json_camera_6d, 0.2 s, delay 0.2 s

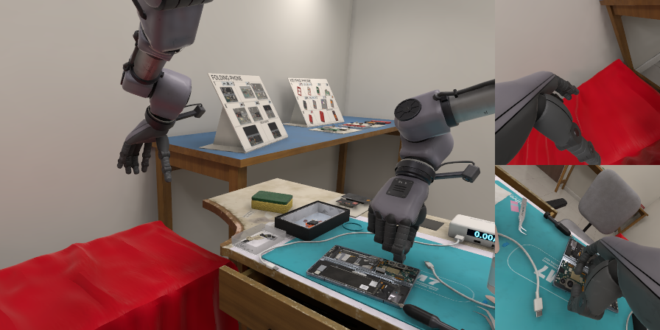R 264 160 604, -2 97 23, -70 15 -69, 7, tips 15 30 108, 22 62 109, 5 44 72, -11 41 63, -27 38 57. L -224 18 832, -2 97 23, 74 17 -65, 96, tips 15 12 123, 26 -105 124, 5 -106 125, -16 -106 122, -40 -102 103. Base. Camera 1077, 2 -97 -23
{"right": {"position": [0.264, 0.160, 0.604], "rotation": [0.710, 0.175, -0.682, -0.703, 0.150, -0.695], "gripper": 0.007, "thumb": [0.015, 0.030, 0.108], "index": [0.022, 0.062, 0.109], "middle": [0.005, 0.044, 0.072], "ring": [-0.011, 0.041, 0.063], "little": [-0.027, 0.038, 0.057]}, "left": {"position": [-0.224, 0.018, 0.832], "rotation": [0.672, -0.160, 0.723, 0.740, 0.166, -0.651], "gripper": 0.096, "thumb": [0.015, 0.012, 0.123], "index": [0.026, -0.105, 0.124], "middle": [0.005, -0.106, 0.125], "ring": [-0.016, -0.106, 0.122], "little": [-0.040, -0.102, 0.103]}, "base": [0.000, 0.000, 0.000]}

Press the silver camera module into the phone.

{"right": {"position": [0.260, 0.128, 0.596], "rotation": [0.803, 0.154, -0.575, -0.595, 0.174, -0.785], "gripper": 0.007, "thumb": [0.015, 0.031, 0.108], "index": [0.022, 0.061, 0.109], "middle": [0.005, 0.044, 0.074], "ring": [-0.011, 0.040, 0.066], "little": [-0.027, 0.038, 0.059]}, "left": {"position": [-0.224, 0.018, 0.832], "rotation": [0.672, -0.160, 0.723, 0.740, 0.166, -0.651], "gripper": 0.096, "thumb": [0.015, 0.012, 0.123], "index": [0.026, -0.105, 0.124], "middle": [0.005, -0.106, 0.125], "ring": [-0.016, -0.106, 0.122], "little": [-0.040, -0.102, 0.103]}, "base": [0.000, 0.000, 0.000]}
